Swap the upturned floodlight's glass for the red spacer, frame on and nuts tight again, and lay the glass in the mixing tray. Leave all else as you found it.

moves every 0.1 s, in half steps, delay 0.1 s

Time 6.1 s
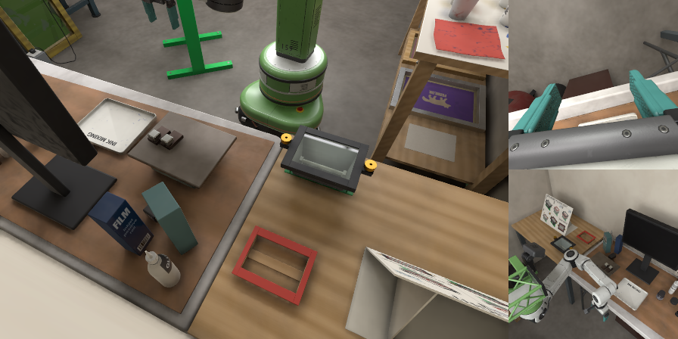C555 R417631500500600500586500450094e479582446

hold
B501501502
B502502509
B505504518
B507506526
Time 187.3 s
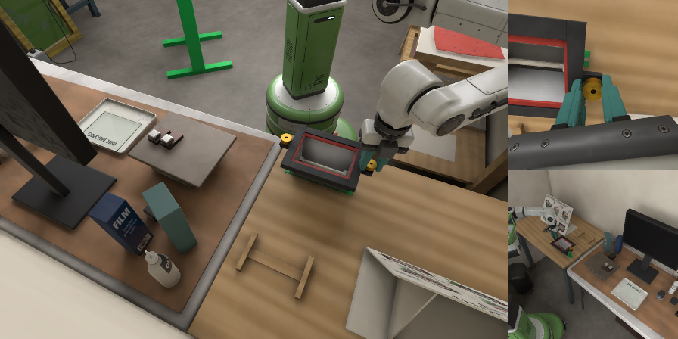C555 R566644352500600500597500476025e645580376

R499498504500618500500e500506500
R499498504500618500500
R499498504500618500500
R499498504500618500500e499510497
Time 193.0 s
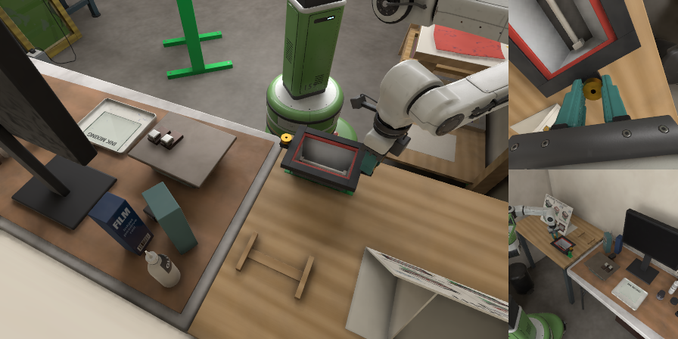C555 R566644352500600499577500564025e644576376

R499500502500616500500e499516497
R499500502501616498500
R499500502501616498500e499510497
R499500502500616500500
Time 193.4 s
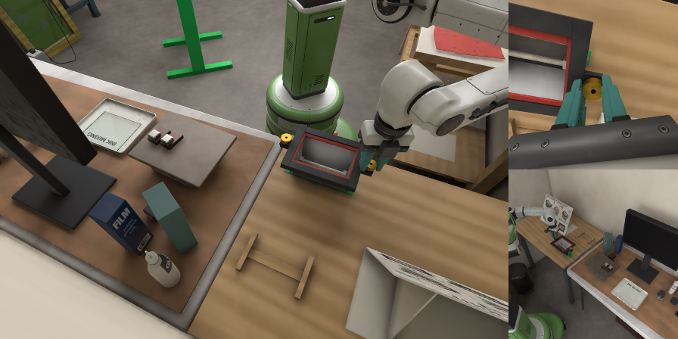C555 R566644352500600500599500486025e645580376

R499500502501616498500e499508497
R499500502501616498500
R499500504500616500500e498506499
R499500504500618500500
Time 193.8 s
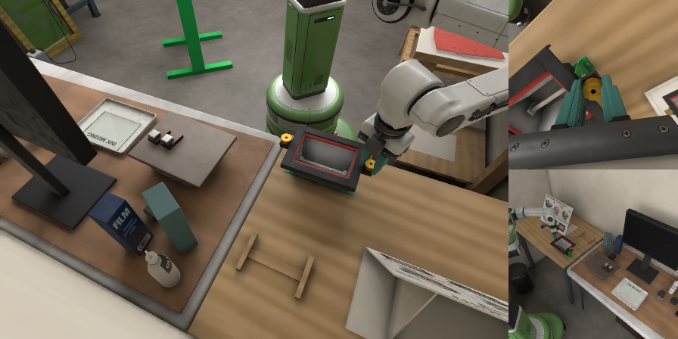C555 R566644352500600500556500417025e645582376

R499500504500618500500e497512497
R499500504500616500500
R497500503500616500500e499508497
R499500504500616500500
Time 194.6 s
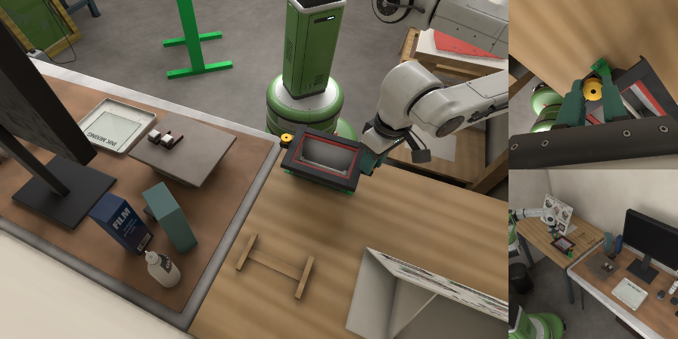C555 R566644352500600500412500452025e645586375

R499500504500618500500e502502501
R499500504500616500500
R499500504500616500510
R499500504500616500509e502504501
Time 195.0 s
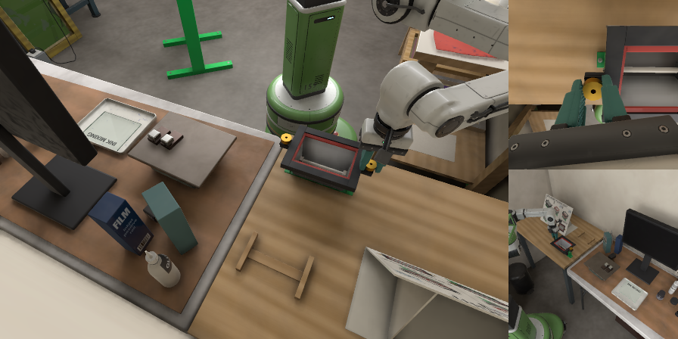C555 R566644352500600500406500533025e645587375

R499500504500610500500
R499500502500570500500
R500498500500526500500
hold
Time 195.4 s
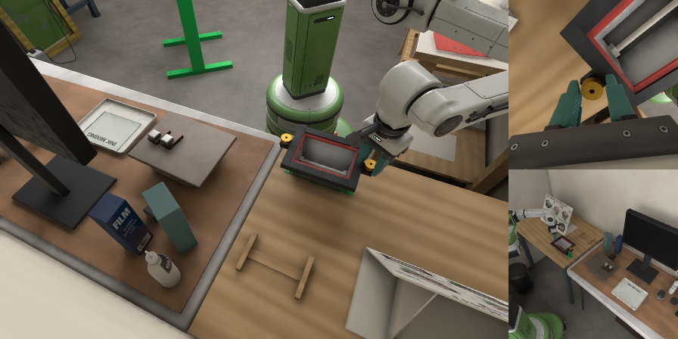C555 R565644353500600500443500582035e645588375

hold
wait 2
R500500500500454500500e502496501
R500500500500408500500
R500500500500388500500e500494500
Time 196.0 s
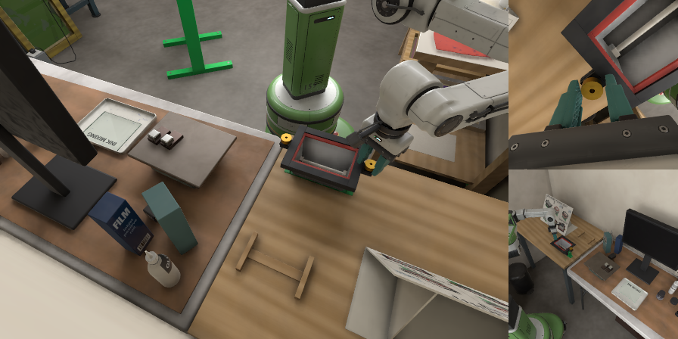C555 R566644353500600500434500575034e645588375

R499500502500386500500
R499498502500384500500e501490503
R500500500500384500500
R500498500500386500500
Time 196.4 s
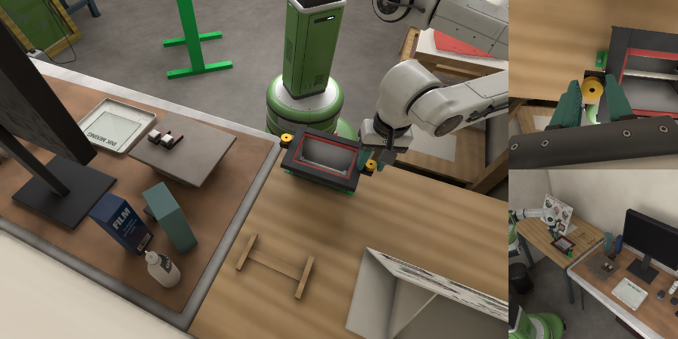C555 R565644353500600500400500502034e645587375

R500498500500386500500e502488501
R500502500500386500500
R500500500500386500500
R499500502500386500500e496496499
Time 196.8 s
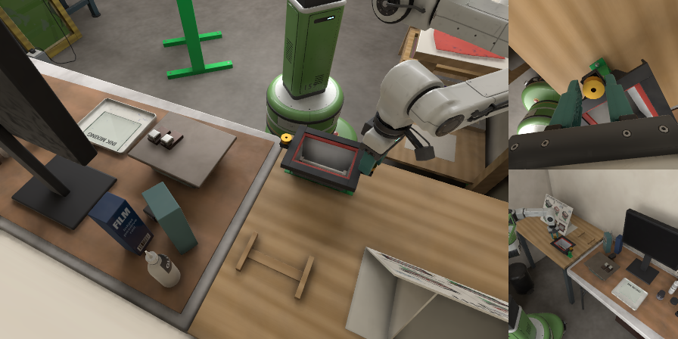C555 R566644353500600500432500427034e645585375

R500498500500384500500
R500500500500384500500e499486502
R500500500500386500500
R500498500500386500500
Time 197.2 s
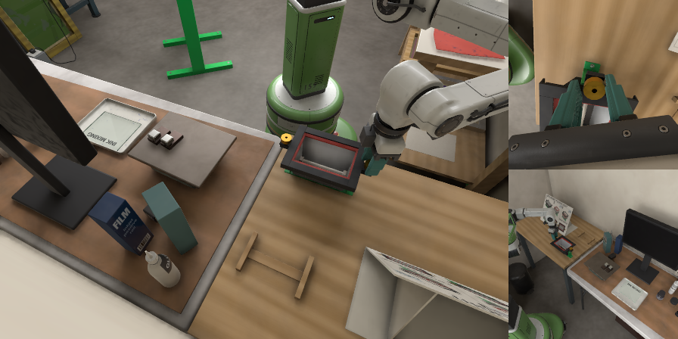C555 R565645353500600500509500400034e645584376

R500498500500386500500e498488499
R500500500500386500500
R499500502500386500500e496488499
R500500500502386501500e501486503
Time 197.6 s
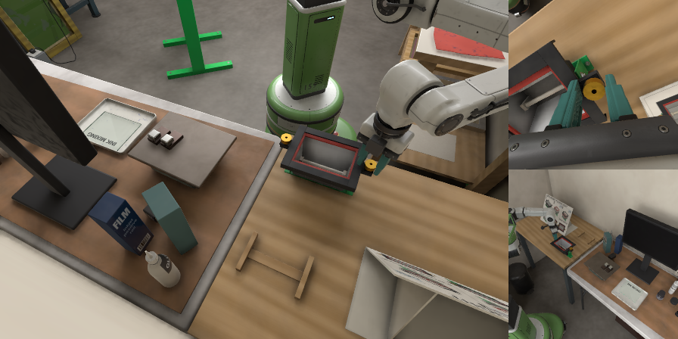C555 R566644353500600500579500439034e645582376

R500498500500384500500
R500500500500384500500
R499498502500386500500e500490500
R500498500500386500500e501480503
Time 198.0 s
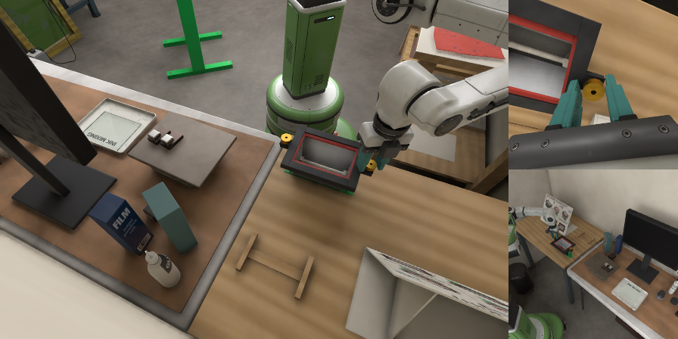C555 R565644353500600500598500518034e644579376

R500500500500386500500
R500500500500386500500e499486502
R500498500499386502466
R500498500500386500500e499484502
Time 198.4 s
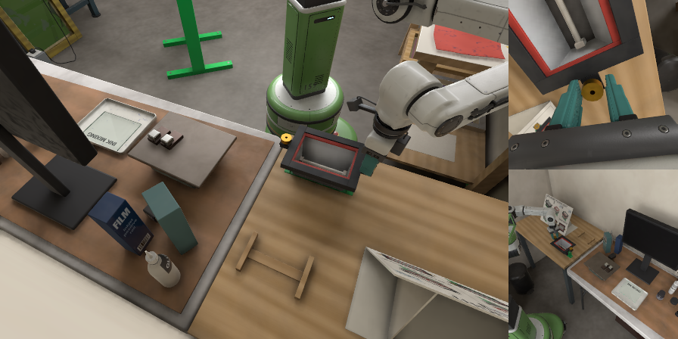C555 R566644353500600500553500585034e644576376

R500500500500400500500
R497500501500478500500
R499500502500562500500e502506501
R499500504500606500500
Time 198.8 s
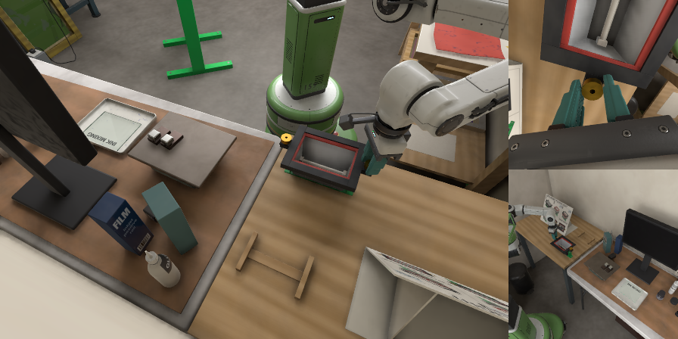C555 R566644352500600500498500600027e644574376

R499500504500616500500e503514499
R499500502502618501500
R501500503501616498500e503514499
R501500503501616498500
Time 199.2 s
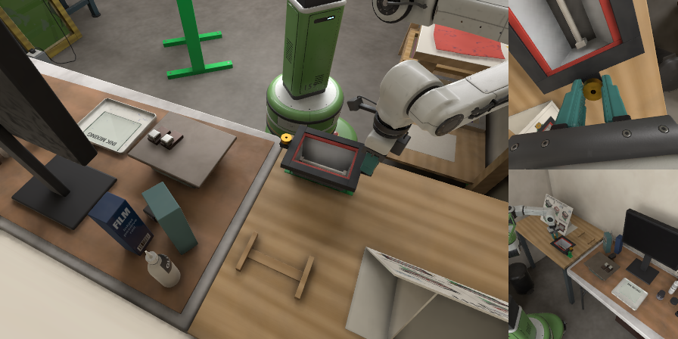C555 R565644352500600500570501572025e644577376

R499500502501616498500e501512498
R499500502501616498500
R499500502501616498500e499510497
R499500502501616498500
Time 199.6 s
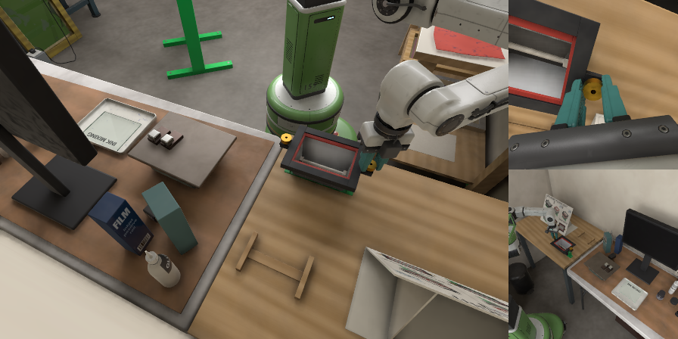C555 R566644353500600500600500496025e645580376

R499500502500614500500e498506499
R497500501500614500500
R497500501500616500500
R497500501500616500500e499508497
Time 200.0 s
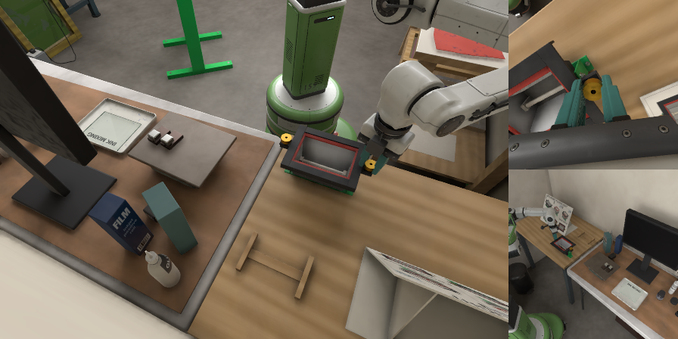C555 R566644352500600500564500424025e645582376

R497500501500616500500
R497500503500616500500e497508497
R497500503500616500500
R497500503500616500500e500502500
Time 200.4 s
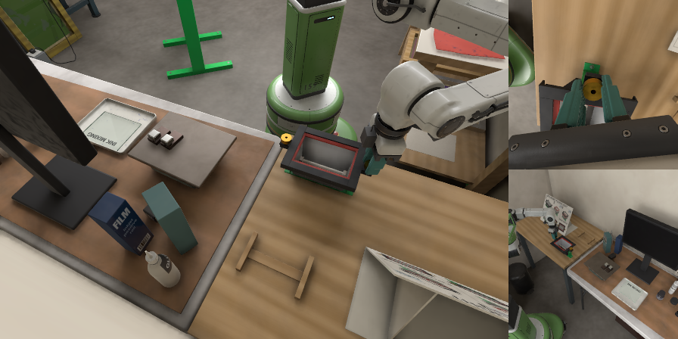C555 R566644352500600500486500401025e645584376

R497500503500616500500
R496500505500616500500
R496500505500616500500e499508497
R498500506500616500500
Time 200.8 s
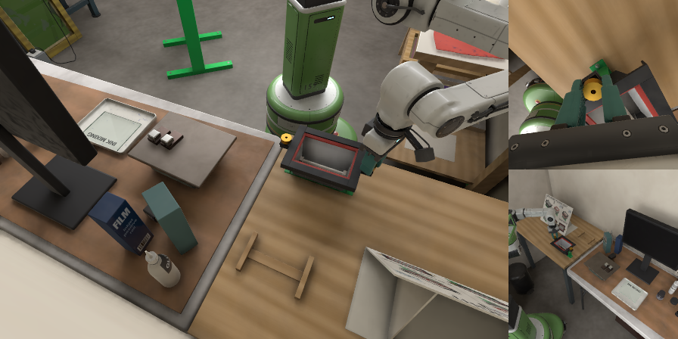C555 R566644352500600500417500444025e645586375

R498500506500616500500e500502500
R498500506500616500500
R498500506500614500510e498506499
R498500506501614498509
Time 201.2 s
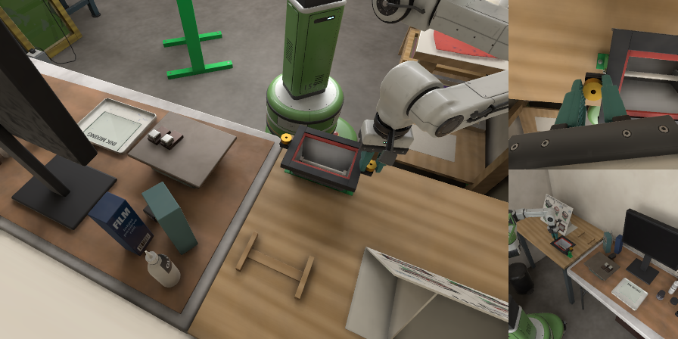C555 R566644352500600499403500524025e645587375

R500500506501608498500e502500501
R499500502500570500500
hold
R500498500500504500500
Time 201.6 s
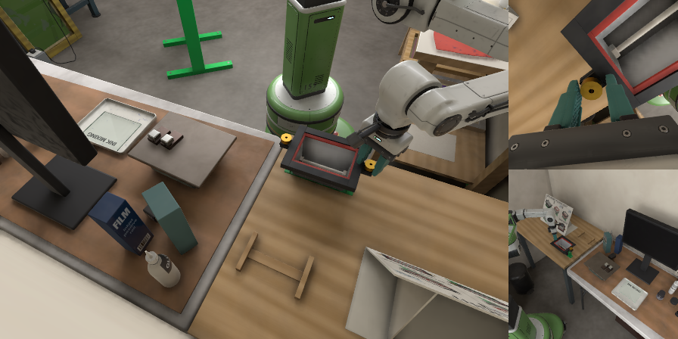C555 R565645353500600500442500581035e645588375

hold
hold
hold
R500500500500454500500
R500500500500408500500e502496501
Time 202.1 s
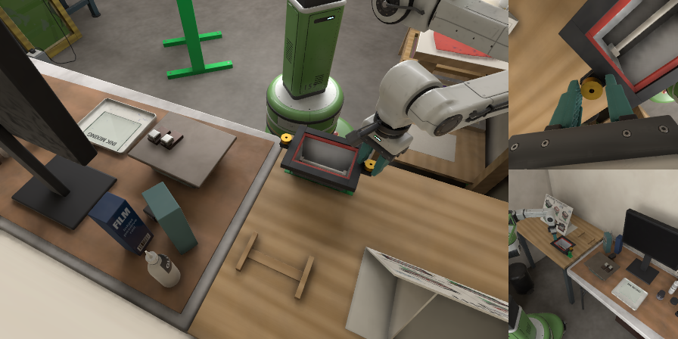C555 R566645353500600500443500582034e645588375

R500500500500386500500
R500498500500386500500e500492500
R498500499500386500500
R500500500500386500500e500494500
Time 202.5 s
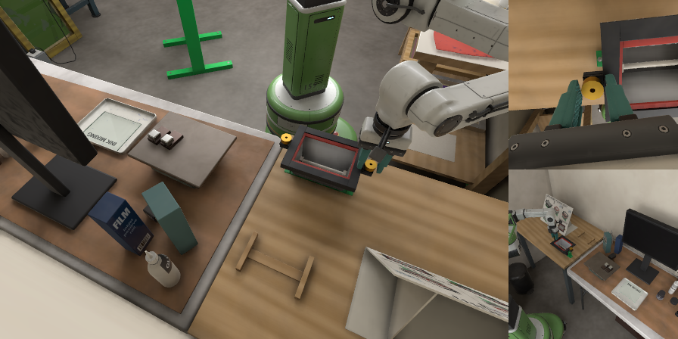C555 R566645353500600500403500522034e645587375

R500500500500384500500
R500498500500384500500e500494500
R499500502500386500500e500492500
R499500502500386500500
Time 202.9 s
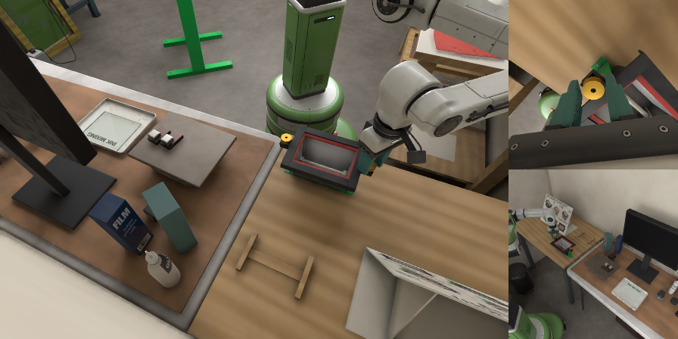C555 R566645353500600500418500442034e645586375

R500498500500386500500e503488503
R500498500500386500500
R500498500500386500500
R498498499500384500500e502488501
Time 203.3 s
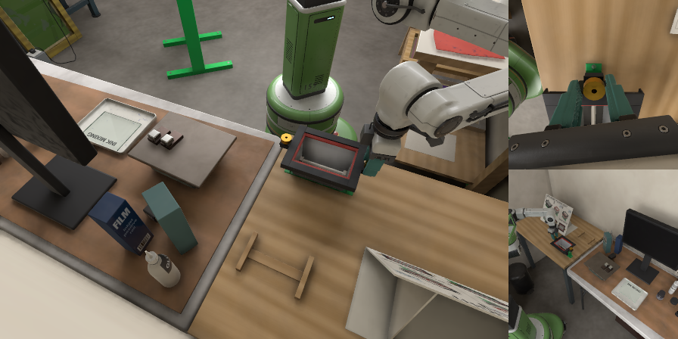C555 R566645353500600500487500401034e645584375

R500500500500384500500
R500500500500386500500
R499502502500386500500e498494499
R499500502500386500500
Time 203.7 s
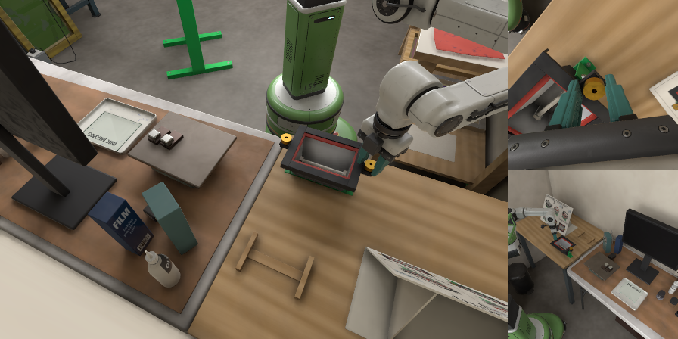C555 R565645353500600500565500424034e645583375

R500498500500386500500e501482503
R500500500500386500500
R500498500500386500500
R500500500500386500500e501486503
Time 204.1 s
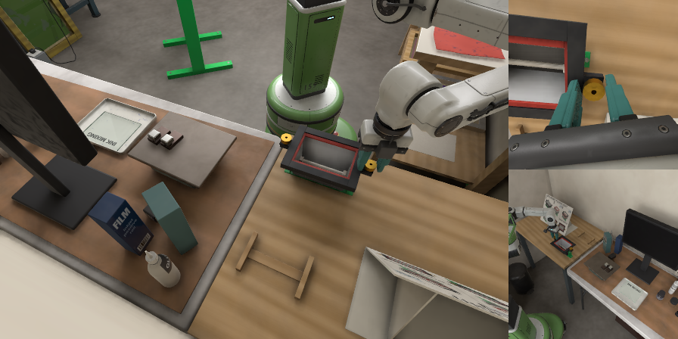C555 R566645353500600500600500497034e644580376

R500498500500384500500
R500498500500384500500
R500500500500386500500e499484502
R500500500500386500466
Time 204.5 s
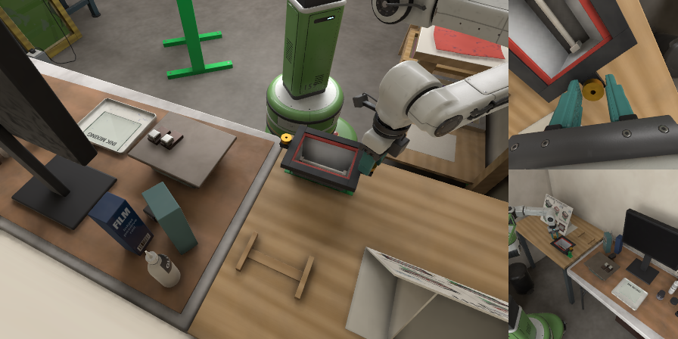C555 R565644353500600500569500573034e644578376

R499498502500386500500
R500500500500400500500e499484502
R500500500500478500500
R500500500500562500500
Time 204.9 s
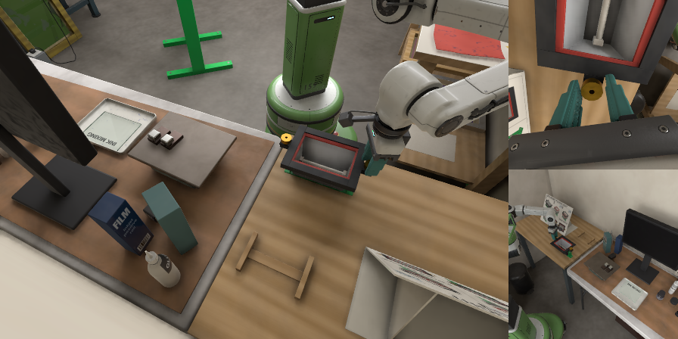C555 R566645353500600500496500600034e644574376

R499500502500606500500e504516499
R499500504500616500500
R499500504500616500500e504516499
R499500502500616500500
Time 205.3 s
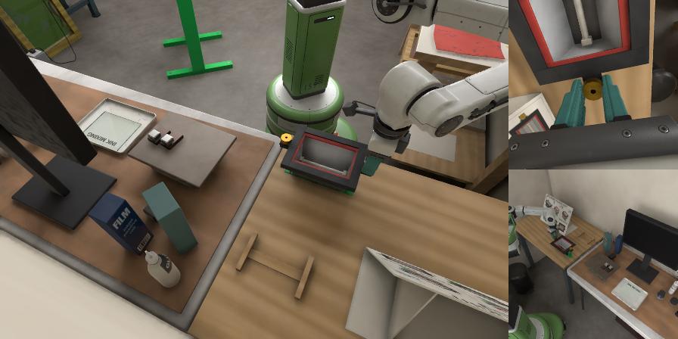C555 R566645352500600500553500585026e644577376

R499500502500618500500e501516498
R499500502502618501500
R499500502502616501500e502508501
R499500502500616500500
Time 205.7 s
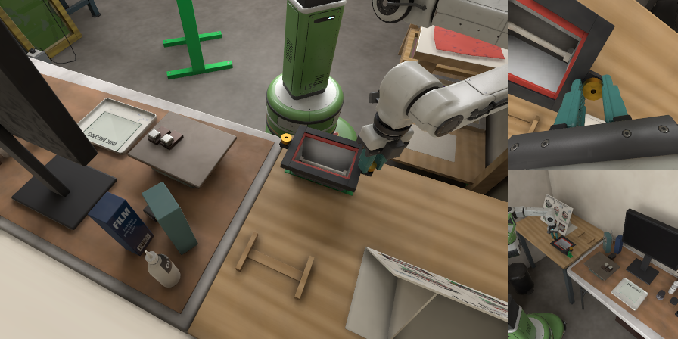C555 R566645352500600500599500517026e645580376

R499500502500616500500
R499500504500614500500e499512497
R499500504500614500500
R499500504500616500500e500504500
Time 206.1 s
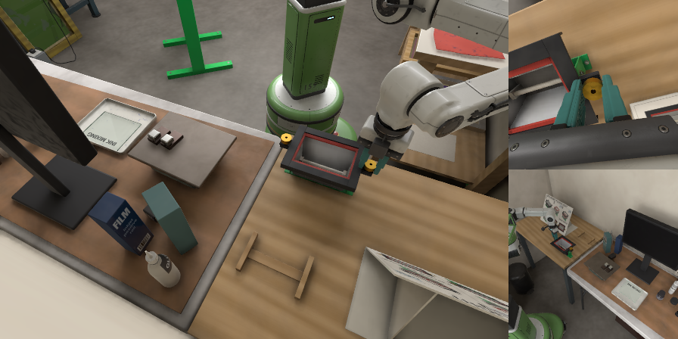C555 R566645352500600500579500438026e645582376

R499500504500616500500
R499500504500614500500
R499500504500616500500e497510497
R499500504500616500500
